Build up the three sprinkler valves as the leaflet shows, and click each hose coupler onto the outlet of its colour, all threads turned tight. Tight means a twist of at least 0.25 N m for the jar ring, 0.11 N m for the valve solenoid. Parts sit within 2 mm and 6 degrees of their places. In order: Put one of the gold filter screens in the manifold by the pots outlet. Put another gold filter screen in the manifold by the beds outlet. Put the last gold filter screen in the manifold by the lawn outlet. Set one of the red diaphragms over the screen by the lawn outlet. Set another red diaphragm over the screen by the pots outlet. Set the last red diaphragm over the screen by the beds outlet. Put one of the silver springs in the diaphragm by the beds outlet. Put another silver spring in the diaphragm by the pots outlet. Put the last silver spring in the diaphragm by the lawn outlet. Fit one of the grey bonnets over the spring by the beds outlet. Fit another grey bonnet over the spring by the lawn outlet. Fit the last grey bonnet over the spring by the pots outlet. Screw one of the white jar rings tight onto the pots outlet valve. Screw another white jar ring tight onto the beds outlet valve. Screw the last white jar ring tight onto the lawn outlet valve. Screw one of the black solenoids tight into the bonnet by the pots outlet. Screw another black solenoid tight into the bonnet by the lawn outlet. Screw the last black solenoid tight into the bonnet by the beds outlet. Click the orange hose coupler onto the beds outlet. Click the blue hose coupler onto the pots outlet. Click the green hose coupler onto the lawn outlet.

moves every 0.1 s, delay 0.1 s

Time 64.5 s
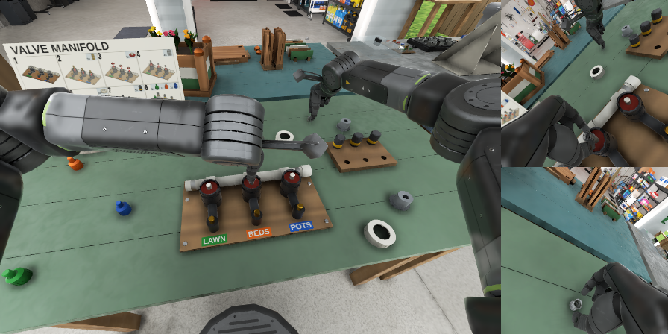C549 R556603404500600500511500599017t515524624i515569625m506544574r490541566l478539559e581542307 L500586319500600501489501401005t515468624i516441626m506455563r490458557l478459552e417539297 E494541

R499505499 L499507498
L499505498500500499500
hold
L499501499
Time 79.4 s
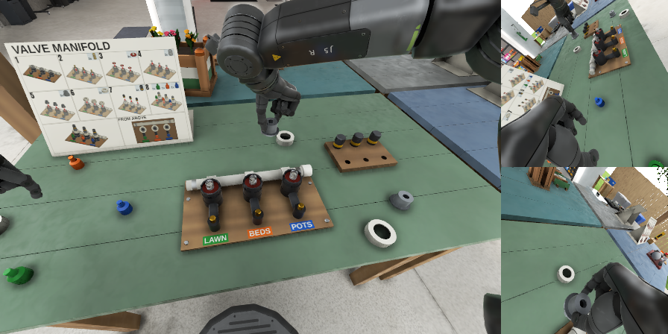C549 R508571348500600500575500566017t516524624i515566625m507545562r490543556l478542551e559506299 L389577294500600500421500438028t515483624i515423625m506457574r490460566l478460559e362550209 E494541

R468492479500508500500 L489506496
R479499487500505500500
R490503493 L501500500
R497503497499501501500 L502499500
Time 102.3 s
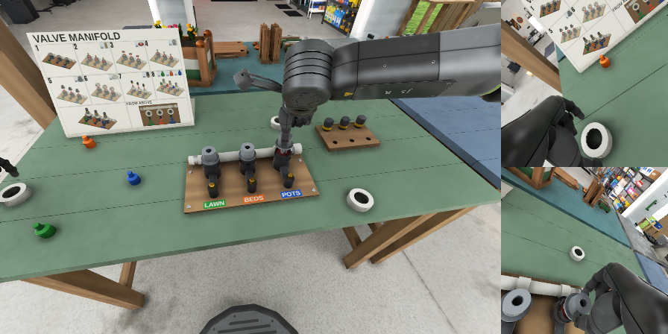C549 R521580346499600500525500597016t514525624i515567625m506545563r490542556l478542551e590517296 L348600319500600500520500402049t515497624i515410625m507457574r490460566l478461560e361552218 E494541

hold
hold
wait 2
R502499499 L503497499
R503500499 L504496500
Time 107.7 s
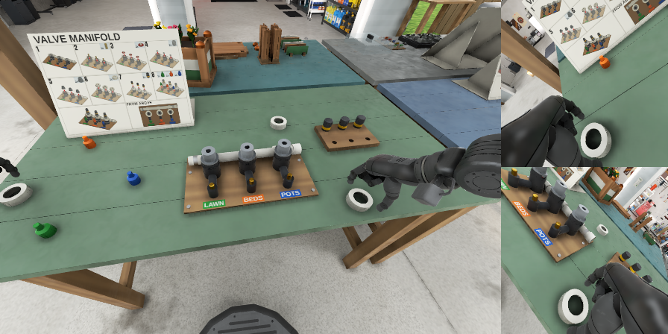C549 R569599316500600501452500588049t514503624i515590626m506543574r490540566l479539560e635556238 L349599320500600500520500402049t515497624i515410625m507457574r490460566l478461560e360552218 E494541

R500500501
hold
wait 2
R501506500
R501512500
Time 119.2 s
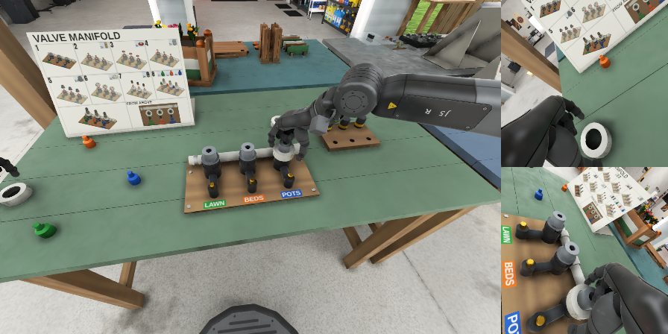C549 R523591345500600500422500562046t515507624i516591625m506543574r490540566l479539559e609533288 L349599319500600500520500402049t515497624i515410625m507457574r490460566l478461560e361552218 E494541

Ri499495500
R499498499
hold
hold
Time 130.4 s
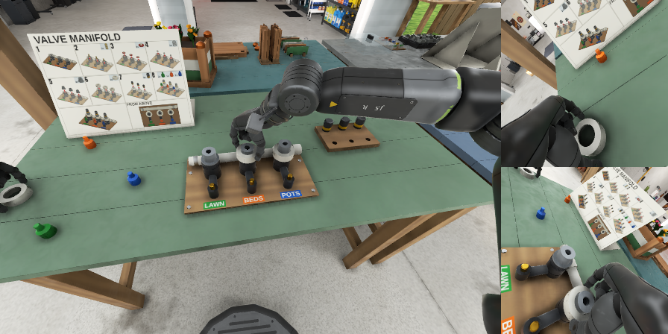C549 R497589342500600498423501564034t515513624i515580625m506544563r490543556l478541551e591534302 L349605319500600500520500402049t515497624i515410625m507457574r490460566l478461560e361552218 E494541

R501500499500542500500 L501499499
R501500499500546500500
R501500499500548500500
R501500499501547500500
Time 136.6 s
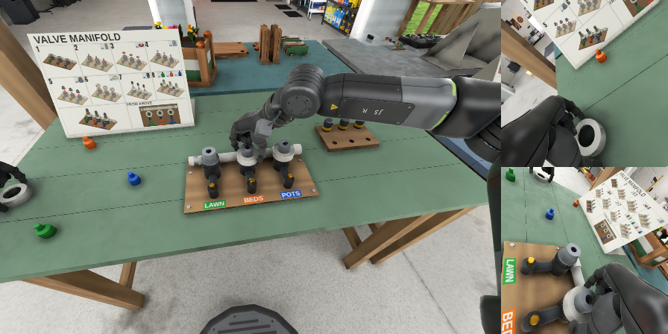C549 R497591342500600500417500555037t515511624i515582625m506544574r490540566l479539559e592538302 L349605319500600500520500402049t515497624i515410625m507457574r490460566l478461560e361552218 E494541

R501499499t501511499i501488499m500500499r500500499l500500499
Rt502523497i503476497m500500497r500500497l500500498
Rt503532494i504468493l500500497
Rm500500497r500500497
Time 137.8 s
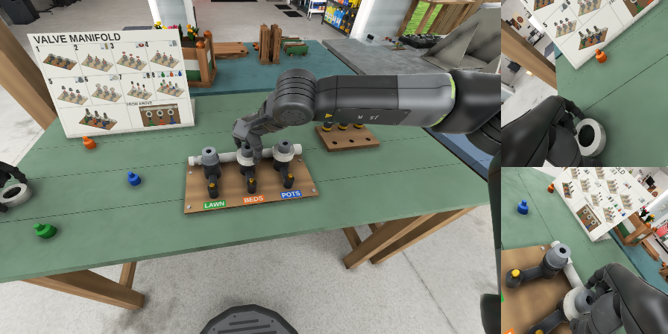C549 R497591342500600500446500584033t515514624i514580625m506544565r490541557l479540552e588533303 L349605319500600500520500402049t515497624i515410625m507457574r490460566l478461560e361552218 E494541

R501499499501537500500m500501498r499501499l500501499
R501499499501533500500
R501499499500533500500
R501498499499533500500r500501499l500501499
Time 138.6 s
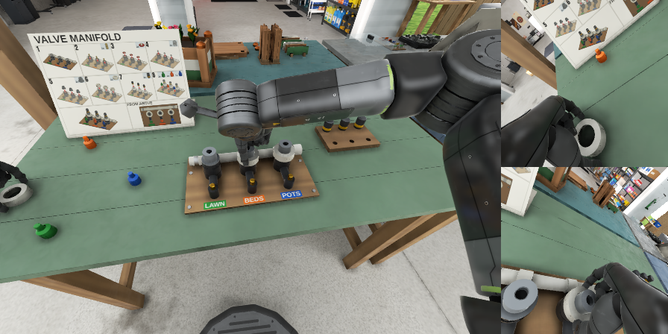C549 R497591342500600500538500593032t508515624i518580626m506545563r490543556l478542551e566528308 L349606319500600500520500402049t515497624i515410625m507457574r490460566l478461560e361552218 E494541

R502499499500500500500t514531493
R502499499
Rt516531493
hold
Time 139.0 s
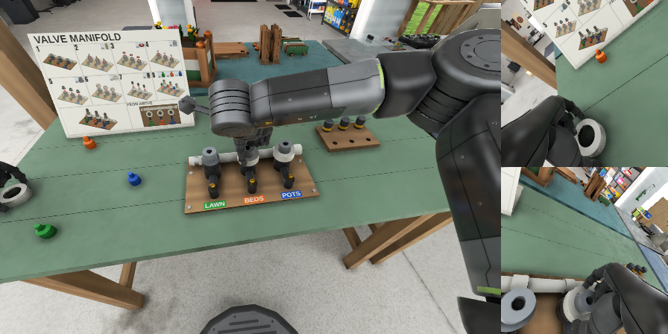C549 R497591342500600501537499593033t512515624i518580626m506545562r490543556l478542551e566528308 L349605319500600500520500402049t515497624i515410625m507457574r490460566l478461560e361552218 E494541

hold
Rt511531493i500468492 Lt500499500
Rt506515498i499485498 Lt500495500i500505500
Rt500499500i501500500
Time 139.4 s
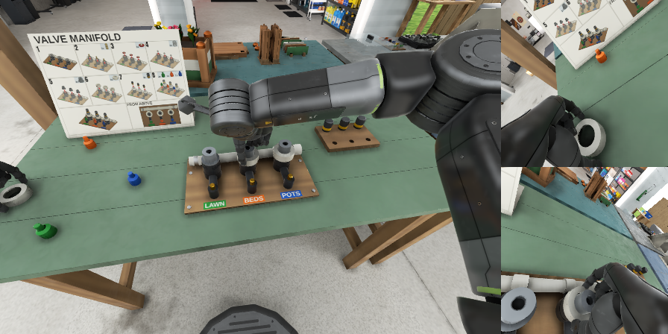C549 R497591342500600500537500593033t512514624i517580626m506545562r490543556l478542551e566528308 L349606319500600500520500402049t515497624i515410625m507457574r490460566l478461560e361552218 E494541

Ri501501500 Lt500495500
Rt500499500i500501500 Lt500496500i500505500
Rt501499500i500501500 Lt500496500i500505500
Rt501497500i500503500 Lt500496500i500505500
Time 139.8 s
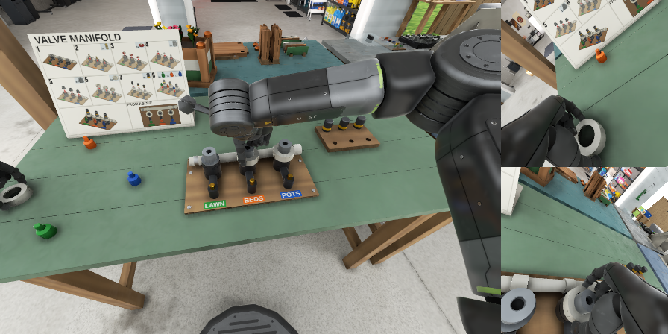C549 R497591342500600500538500593037t511512624i518582626m506545562r490543556l478542551e566528309 L349606319500600500520500402039t515491624i515417625m507457574r490460566l478461560e361552218 E494541

Rt503490500i499509500m500499505r500498503l500499501 Lt500496500i500505500
Rt503493500i498508500m500498507r500498506l501498505 Lt500501500i500501500
Rt502497500i497503500m500498508r500499504l500498504 Lt501495500i501506500m500500499r500500499l501500499
Rt501501500i498498500m500500506r500501505l501498506 Lt501489499i501511499m500500497r500500497l501500497
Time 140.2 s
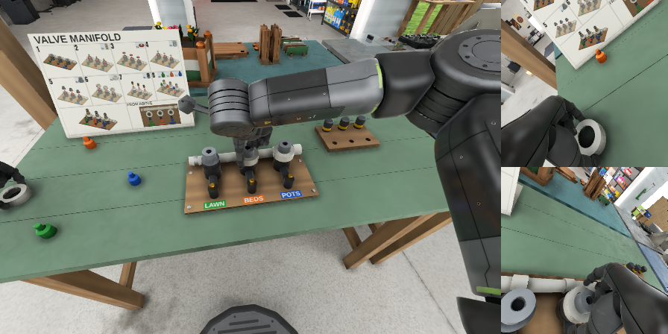C549 R497591342500600500538500593047t514505624i517590626m506543568r490541560l478540554e566528309 L349606319500600500520500402037t515490624i515419625m507457574r490460566l478461560e361552218 E494541

Rm500501505r500500505 Lt501485498i502514498
Rr500499505l501500504 Li501513498m500500497r500500497
R502494499l500500502 L504494500t500484499i501515498m500500497r500500497l500500498
R504486500 L508487500m500500497l501500498
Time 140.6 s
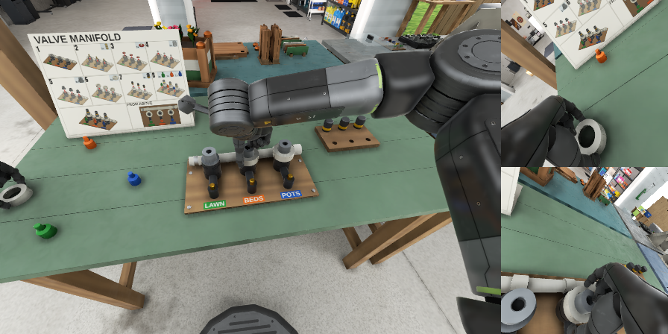C549 R497591342500600500538500593045t515506624i515588626m506544574r490540566l479539559e566528308 L350605319500600500520500402034t515488624i515421625m507457570r490460562l479461556e361552218 E494541

R514478502 L519482502m500500497r500500497l501499498
R527473504 L533482504t501484498m500500497r500500497l500499498
R540474507500499500500 L546482506
R547478512 L552482507m500500497r500499497l500500498
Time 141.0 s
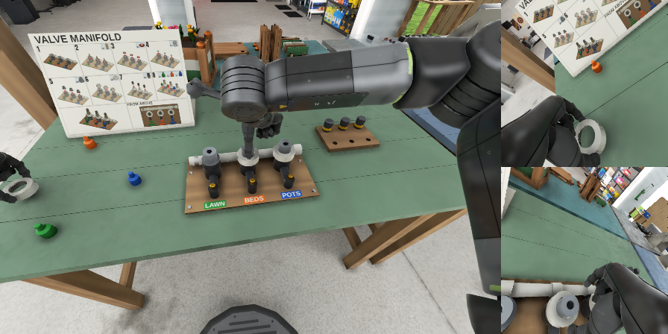C549 R504582344500600500538500593045t515506624i515588626m506544574r490540566l478539559e571525307 L359600321500600500520500402034t515488625i515421625m507457566r490460559l479460554e361552218 E494541

R551484517500499500500 L554482508
R550490521500499500500 L554483508i502516498m500499498l500499498
R550495523500499500500 L554483508
R550498524500499500500 L554483507m500499499r499499499
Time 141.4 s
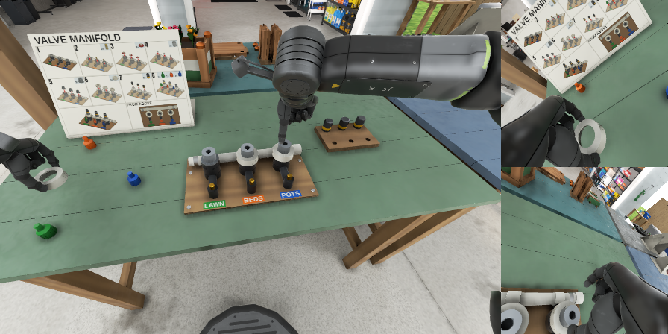C549 R527577352500600500536500593045t515506624i515588626m506544574r490540566l478539559e592526299 L383592325500600500520500402034t515487624i515421625m507456564r490459557l478459552e361553227 E494541

R550499524500499500500 L554483508e503498530
R550500524500499500500 L553483507e506496535
R550502525501499500500 L554484508500501500500r500498499e508495538
R550504526501499500500 L555485508
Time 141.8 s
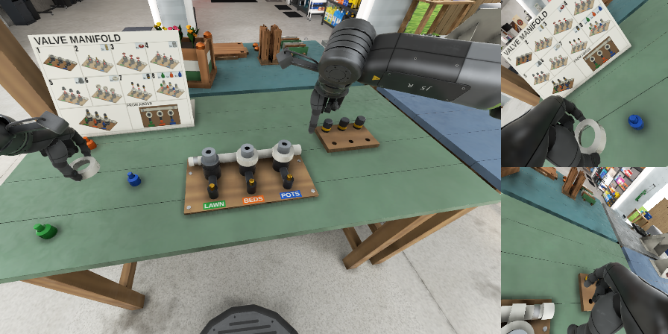C549 R547577363500600500534500594045t515506624i515588626m506544574r490540566l478539559e603530292 L405586328500600500520500402035t515487624i515421625m507455563r490458556l478459551e363552241 E494541

R548505527500499500500 L555487508
R548507527500499500500e512509492 L555488508
R547510527e509508494 L555490507
R547510527501499500500 L556492507
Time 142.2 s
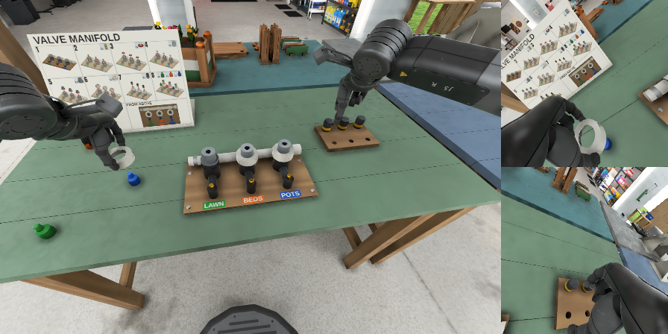C549 R567581374500600499533501594045t515506624i515588626m506544574r490540566l478539559e609534288 L427581331500600500519500402035t515487624i515421625m507455563r490457556l478459551e371550260 E494541

R545511527501498500500 L555493507
R545512528 L555494508
R543511527 L554493508e537491541
R539510525 L555494508e541489539
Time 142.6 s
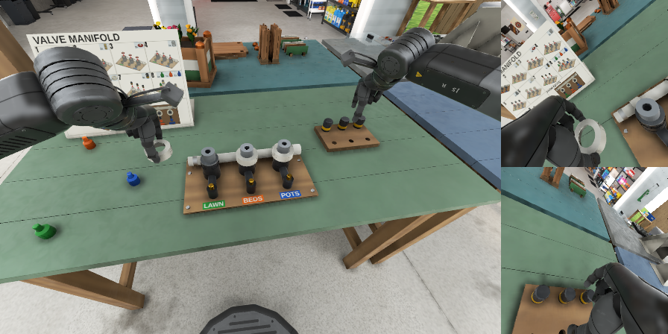C549 R583585385499600500531501595045t515506624i515588626m506544574r490540566l478539559e609537288 L447579334500600500519500402035t515487624i515421625m507455563r490457556l478459551e380548274 E494541

R530510518 L552494507e541491534
R520511511501499499500 L549495506e541494530
R509507505 L536499504e530496520
R502503501 L521507502e519502512
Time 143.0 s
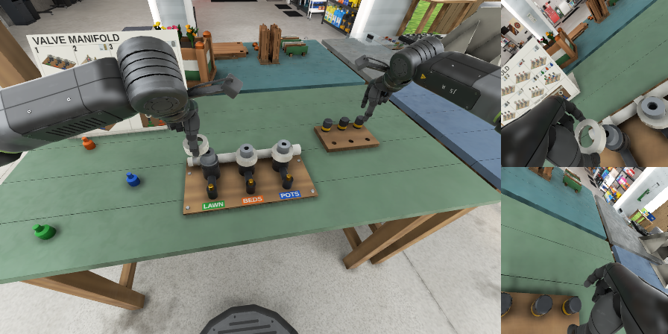C549 R595590392500600500530500595045t515506624i515588626m506544574r490540566l478539559e607541291 L468577337500600500519500402035t515487624i515421625m507455563r490457556l478459551e397544288 E494541

L508508500
R498497499500500500500 L501505499
R499497499
hold
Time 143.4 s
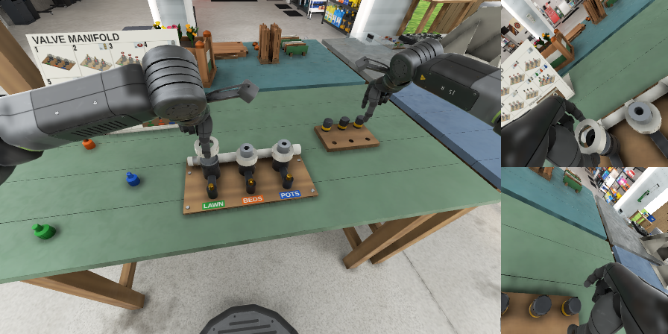C549 R595590392500600500530500595045t515506624i515588626m506544574r490540566l478539559e607541291 L472580338500600500519500402035t515487624i515421625m507455563r490457556l478459551e402545291 E494541

hold
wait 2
R498498498 L498499499
R497498498 L497499499
hold
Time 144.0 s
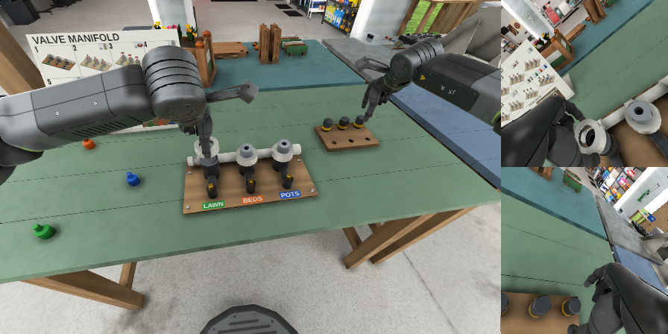C549 R595591392500600500530500595045t515506624i515588626m506544574r490540566l478539559e607541291 L472580338500600500519500402035t515487624i515421625m507455563r490457556l478459551e402545291 E494541

L498499498
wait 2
Rt500501500i499501499
Rt500507500i499495499
Rt501512500i500490500
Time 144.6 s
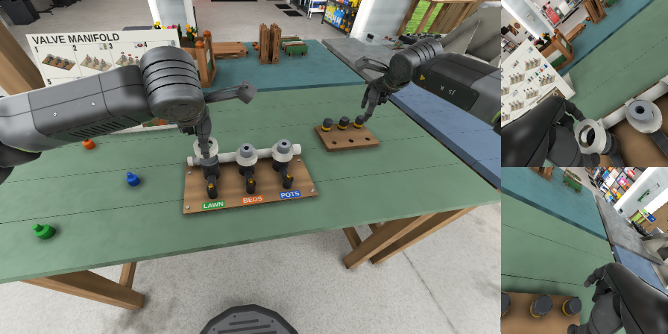C549 R595591392500600500530500595045t515506624i515588625m506544574r490540566l478539559e607541291 L472580338500600500519500402035t515487624i515421625m507455563r490457556l478459551e401545291 E494541

Rt500501500i500498500
Rt501505500i501494500m500500499r500500499
Rt500501500i500497500m500500501r500500501
R499498499t500503500i500495500r500500501
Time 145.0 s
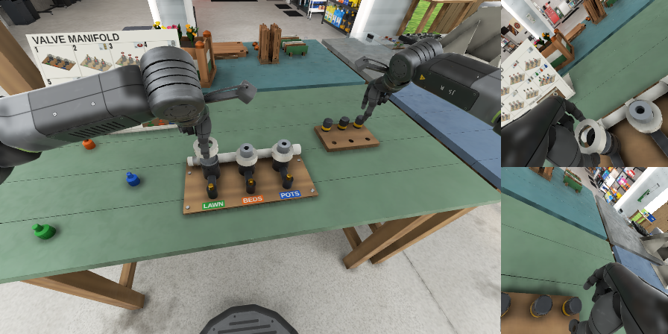C549 R595591392500600500530500595036t515512624i515582625m506544574r490540566l478539559e607541291 L472580338500600500519500402035t515487624i515421625m507455563r490457556l478459551e401545291 E494541

Rt500503500i500496500m500500501
Rt500503500i500496500m500500499r500500499
Rt500499500i500499500m500500499
Rt500501500i500499500
R499501499i500501500 L500502500
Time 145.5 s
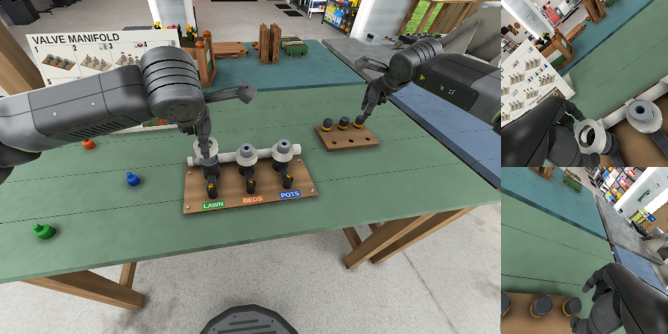C549 R595590392500600500530500595028t515516624i515575625m506544574r490540566l478539559e607541291 L472580338500600500519500402035t515487624i515421625m507455563r490457556l478459551e401545291 E494541

R499505499t500502500r500500501 L500507500
R500510499 L500511500
R500512499 L499512499
R499511499 L499512499
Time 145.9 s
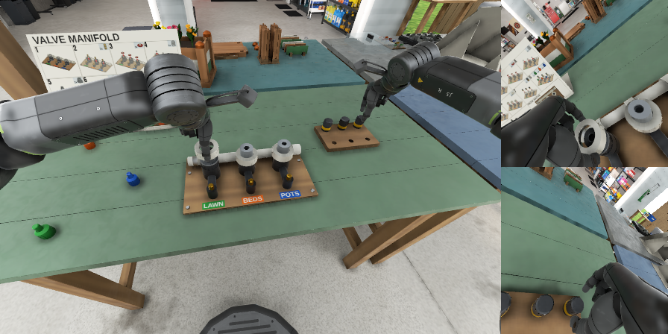C549 R595593392500600500530500595027t515518624i515576625m506544574r490540566l478539559e607542291 L472582338500600500519500402035t515487624i515421625m507455563r490457556l478459551e401547291 E494541

R499508499 L499512499
R499504499 L499511499t502485498
L499509499500501499500
L499505499500513499500
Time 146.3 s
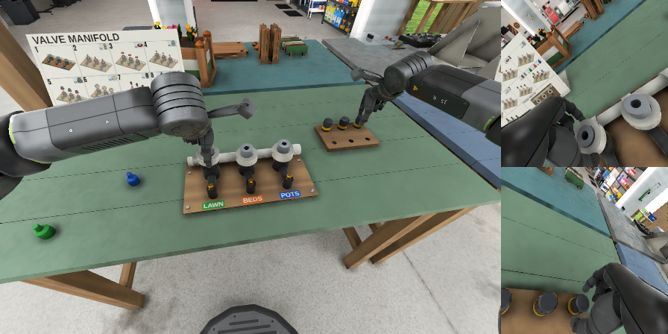C549 R595597392500600500530500595027t515518624i515576625m506544574r490540566l478539559e607544292 L472588338500600500519500402035t515487624i515421625m507455563r490457556l478459551e401550291 E494541

L499502499500531500500
L500500499500544500500e474505482
L500500499500547500500
L500500499500547499500
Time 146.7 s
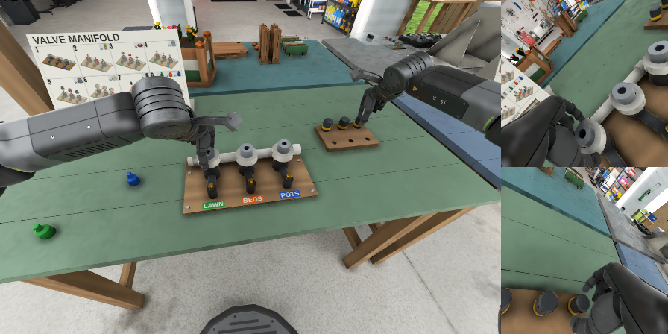C549 R595597392500600500530500595027t515518624i515576625m506544574r490540566l478539559e607544292 L472589338500600499482499402035t517488624i515421625m507455563r490457556l478459551e394552286 E494541

L500500499500547499500
L499500499501534499500
L499500499501516500500
L499500499500504500500t499484498i501514498
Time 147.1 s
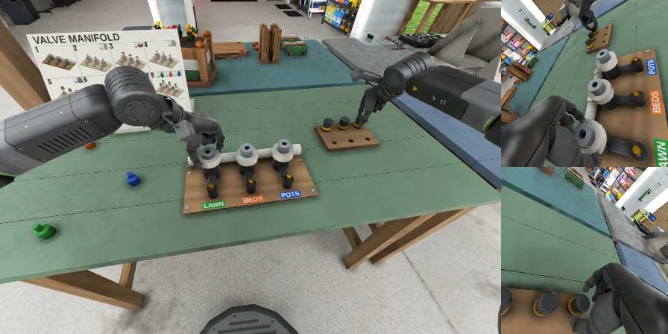C549 R595597392500600500530500595027t515518624i515576625m506544574r490540566l478539559e607544292 L472589338500600500428500430035t517488624i515421625m507455563r490457556l478459551e388555282 E494541

hold
hold
L496500496t499490499i501510499
L494500491t500498500i500502500
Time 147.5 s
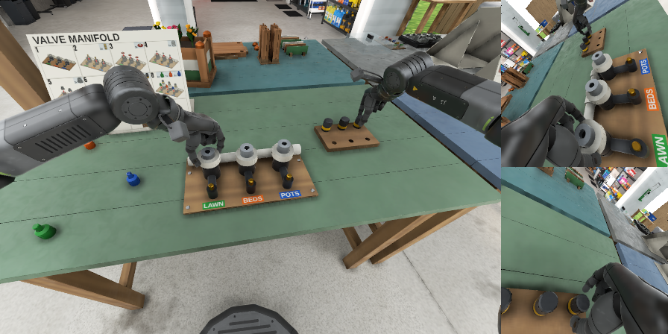C549 R595597392500600500530500595027t515518624i515576625m506544574r490540566l478539559e607544292 L472589338500600500427500431035t517488624i515421625m507455563r490457556l478459551e388555282 E494541

L499500480500496500500t500502500i500501500e492497493
L504501469500492500500t501505500i501502500e492495493
L498500464500490500500i501505500
L486500467500489501500t500504500i500506500
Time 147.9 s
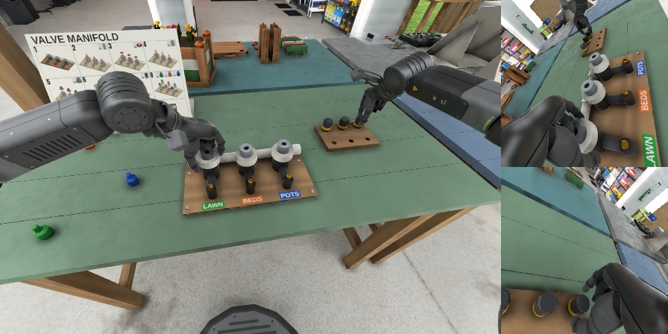C549 R595597392500600500530500595027t515518624i515576625m506544574r490540566l478539559e607544291 L473590330501600500432501426041t517489624i515411625m507455563r490457556l478459551e384554278 E494541

L475500479500489501500t499505500i499503500m500501503r500501502l500501502
L469500493500489500500t499503500m500500506r500504503l500501504
L470500509499488500500t499501500i497499500m500502507r500501505l500501503
L477501521499488500500i497495500m500500506r500501503l501501505
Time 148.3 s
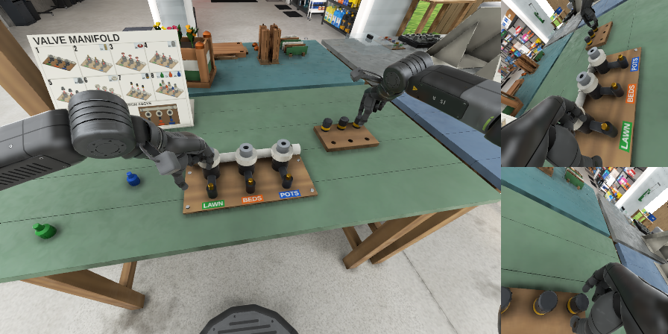C549 R595597392500600500530500595027t515518624i515576625m506544574r490540566l478539559e607544293 L466590323501600501441501419041t516493624i517419626m507456566r490459557l478459553e378554273 E494541

L491501529500488501500i497491499m500500505r500500506l501501504
L506501530500488501500t499500500i498488499l501501504
L522500524500489501500i499486499m500500502r500500504
L532499514500490500500i501489500r500500502e527495528
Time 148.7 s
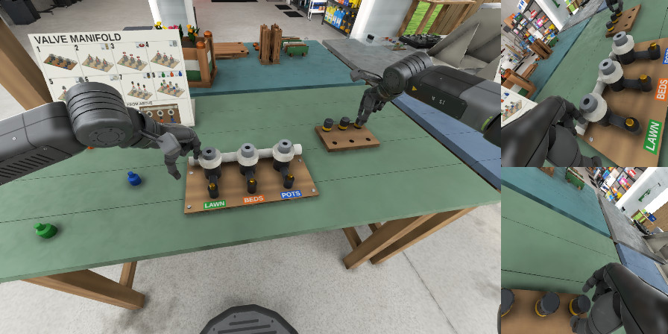C549 R595597392500600500530500595027t515518624i515576625m506544574r490540566l478539559e607544292 L461590332500600500456500410041t515493624i513418625m507457573r490460564l479461558e381554274 E494541

L535498499500490500500
L532498487501490500500r500500501
L523499476501490500500i501504500
L512499469500490500500i501506500
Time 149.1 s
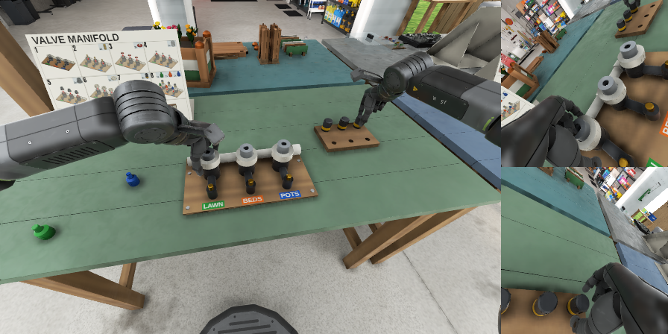C549 R595597392500600500530500595027t515518624i515576625m506544574r490540566l478539559e607544291 L473590334500600500469500405047t515493624i514407625m507457574r490460566l479461559e391553284 E494541

L497499469500489500500i501508501m500500501
L484499473500489500500i500510501
L473499485500489501500i498510501
L467500499499489501500i496506500
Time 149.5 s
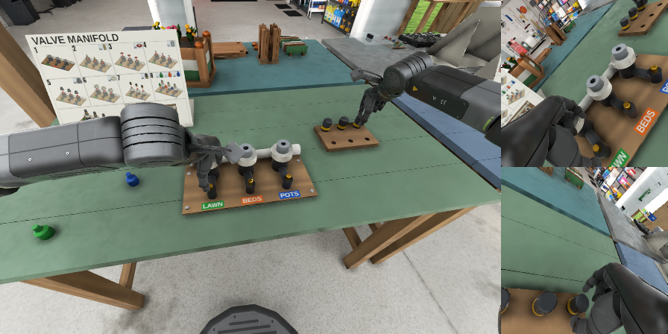C549 R595597392499600500530500595027t515518624i515576625m506544574r490540566l478539559e606544292 L475590322501600501482501402044t515493624i519412626m507457574r490460566l479461559e391552285 E494541

L472501514499488500500i497499500e491498492
L481501525500488500500i497494499e499497499
L496500531500489500500i498490499
L511500532500490500500i499487500
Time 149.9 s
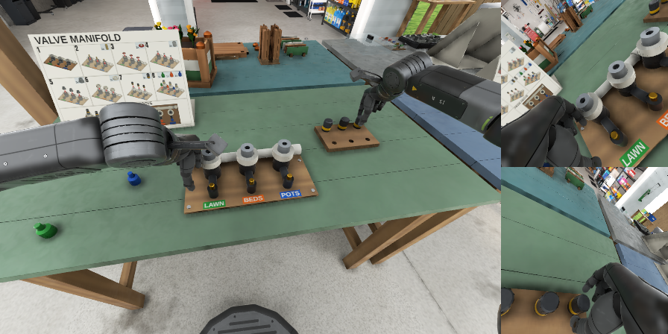C549 R595597393500600500530500595027t515518624i515576625m506544574r490540566l478539559e607544293 L465590328500600501500501400038t515493624i514424625m507457575r490460566l479461559e389552283 E494541

L526499523500490500500i500488500
L535499512500491500500i502494500
L535499497500491500500
L530499485500490500500i503502500
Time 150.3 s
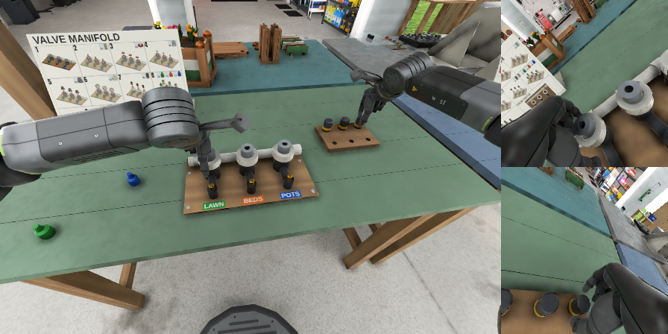C549 R595597392500600500530500595027t515518624i515576625m506544574r490540566l478539559e607544291 L473591335500600500513500401046t515493624i513408625m507457575r490460566l479461559e399552290 E494541

L519498475500490500500i502504501e525491512
L507499470500490500500i501507501e512481505
L491499471500490500500i499509501e500478498
L478499477500489501500i499509501e490480494
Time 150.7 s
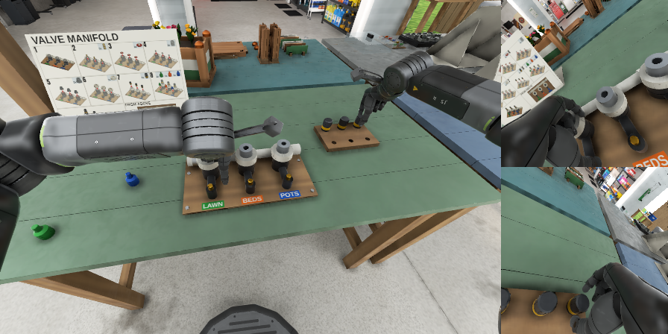C549 R594597392500600500530500595027t515518624i515576625m506544574r490540566l478539559e607544291 L482590325501600501527500404045t515493624i519409625m507457575r490460566l479461559e408546294 E494541

L469500491499488501500i497504500e484478490
L468501505499489500500i497498500e484483489
L475500520499489500500i497494499e489491493
L485501530500489500500i497489500
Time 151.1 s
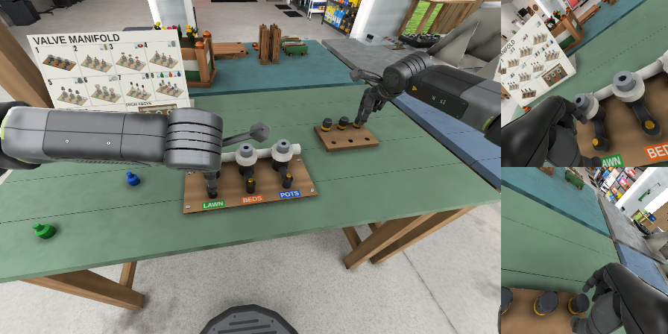C549 R594597393500600500530500595027t515518624i515576625m506544574r490540566l478539559e607544293 L472591323500600501541500409038t515493624i516425625m507457575r490460566l479461559e403539292 E494541

L501500535500489500500i498486500
L514499533500491500500i500487500
L512499523500495500500i502495499
L502499512
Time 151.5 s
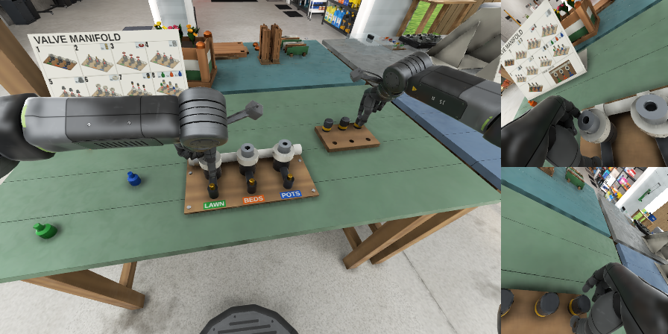C549 R595597392500600500530500595027t515518624i515576625m506544574r490540566l478539559e607544292 L472591334500600500553500415045t515493624i512410625m507457575r490460566l479461559e409540294 E494541

Li502503500
L495499500i501504501
hold
hold
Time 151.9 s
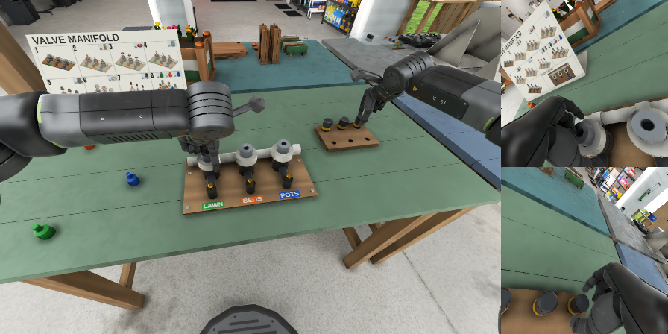C549 R595597392500600500530500595027t515518624i515576625m506544574r490540566l478539559e607544292 L472591338500600500554500416044t515493624i515412625m507457575r490460566l479461559e409540294 E494541

Li500501500
hold
Lt500497500i500502500
Lt500495500i500505500
Li500505500
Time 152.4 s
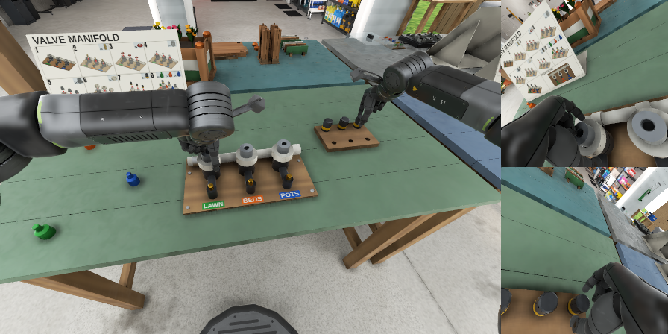C549 R595597392500600500530500595027t515518624i515576625m506544574r490540566l478539559e607544292 L472591338500600500554500416043t515493624i515414625m507457575r490460566l479461559e409540294 E494541

Lt500496500i500505500
Lt500496500i500505500
L499499498t500501500i500501500
Lt501490499i501511499m500500498r500500499l500500499
Lt501477497i502523496m500500497r500500497l500500498
Lt502469493i503532492m500500497l501500497
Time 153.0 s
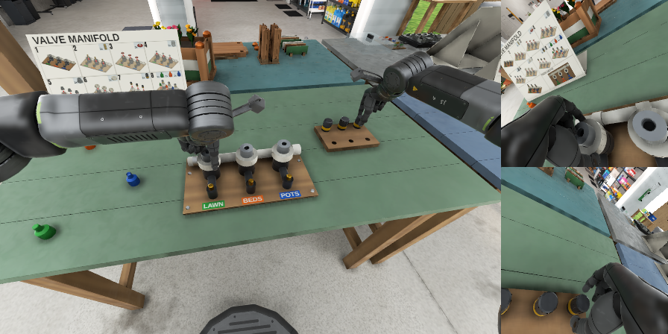C549 R595597392500600500530500595027t515518624i515576625m506544574r490540566l478539559e607544292 L472591338500600500554500416034t515487624i515419625m507457573r490460565l479461559e409540294 E494541

Lt502470494m500500497r500500497
Lt502468493i504533492m500500497r500500497l501499497
Lm500500497r500500497
L499499499500502500500m500500497r500500497l500500498
L499499499500513500500m500500497r500500497l500500498
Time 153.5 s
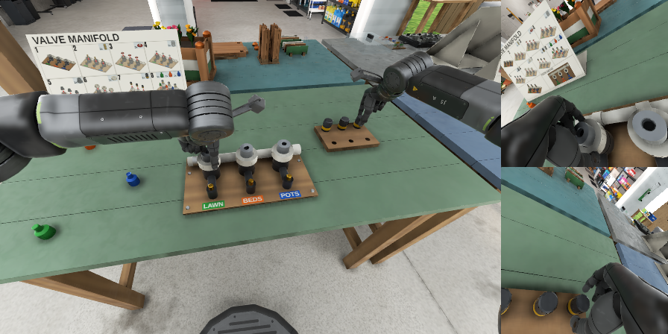C549 R595597392500600500530500595027t515518624i515576625m506544574r490540566l478539559e607544291 L472591338500600500554500416033t516486624i514420625m507457569r490460561l479460555e409540294 E494541

L499499499500525500500e480499490
L499499499500532499500t501468492m500500497r500499498l500499498
L499499498500534499500
L499499498501534500500
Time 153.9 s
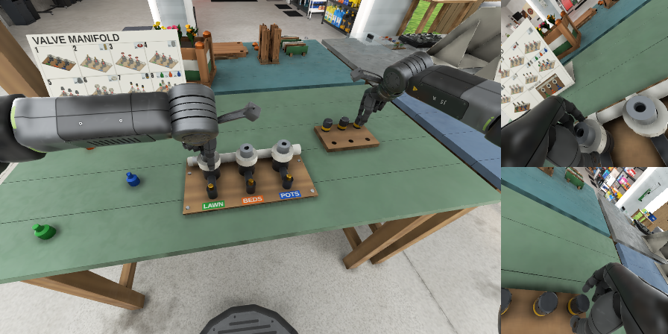C549 R595597392500600500530500595027t515518624i515576625m506544574r490540566l478539559e607544292 L472591338500600500528500404033t516486624i514421625m507456566r490460558l479460553e402540291 E494541

L499499499501534500500m500499498r499499499l500499499e477505485
L499499499500532500500
L499499499500531499500
L499499499500531499500r500499499
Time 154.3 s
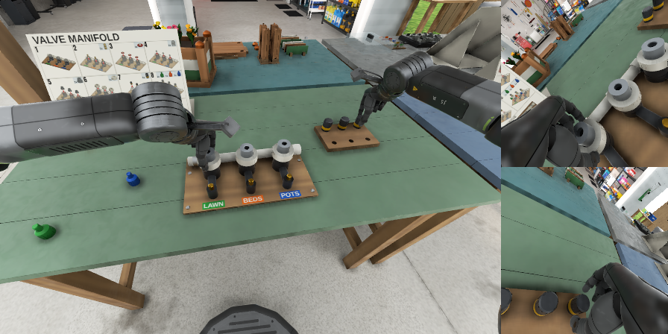C549 R595597392500600500530500595027t515518624i515576625m506544574r490540566l478539559e607544292 L472591338499600500481500402033t515486624i514420625m507456563r490459557l478459551e393542285 E494541

L499498499500530500500
L499498499500530500500
L499499499500531500500e495505496
L499499499500531499500
